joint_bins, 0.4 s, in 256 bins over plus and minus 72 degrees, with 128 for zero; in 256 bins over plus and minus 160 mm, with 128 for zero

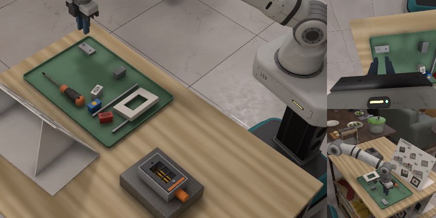R joints 46 61 47 0 72 -54, 573 -522 108, 0 0 -100, -15 99 0, 19. Torso joints 483. Camera 1292 722 1320, -44 -49 -75, -79 61 6

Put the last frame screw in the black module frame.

130 135 123 128 126 123 45 128
